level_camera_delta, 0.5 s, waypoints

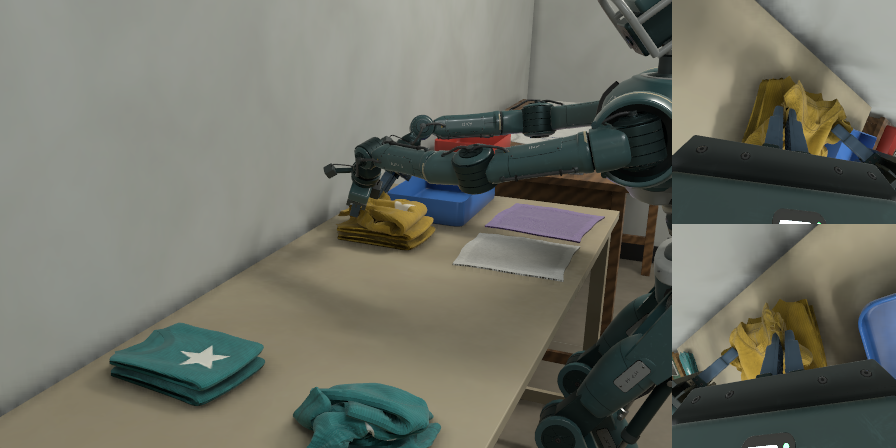R 113 589 2121, -54 81 -23, 47 52 71, 5. L 51 592 1988, -15 81 56, 25 -52 82, 5. Base. Camera 676, 0 30 95, 100 0 0

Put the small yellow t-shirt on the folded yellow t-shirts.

R494514503500514494497 L495513504495486497495 B500500500
